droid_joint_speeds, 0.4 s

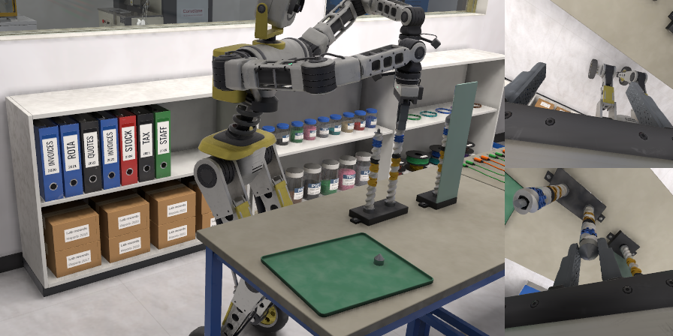R joints 97 6 -82 68 -87 101 -148, 493 9 276, 0 0 -100, -50 86 0, 24. L joints -19 126 29 109 124 -84 32, 378 317 332, 0 0 -100, 0 -100 0, 110. Torso joints 398. Base. Camera 1030 -1572 741, -51 78 -36, 83 56 4

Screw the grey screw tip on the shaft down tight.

[0.02, 0.01, -0.03, 0.01, 0.03, -0.02, 2.08, 1.00, 0.00, 0.00, 0.00, 0.00, 0.00, 0.00, 0.00, 0.00, 0.000, 0.000, 0.000, 0.000]
